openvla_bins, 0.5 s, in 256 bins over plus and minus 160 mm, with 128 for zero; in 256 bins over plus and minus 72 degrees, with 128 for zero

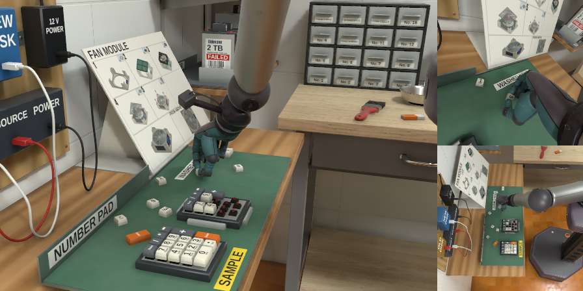R -39 59 982, -21 94 26, -32 -31 89, 5, tips 18 31 107, 18 60 109, 6 44 70, -10 41 62, -21 39 57. Base. Camera 398, 1 -95 -33

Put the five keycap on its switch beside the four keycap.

135 121 89 129 62 105 6 128 128 128 128 128 128 128 128 128 128 128 128 128 128 128 128 128 128
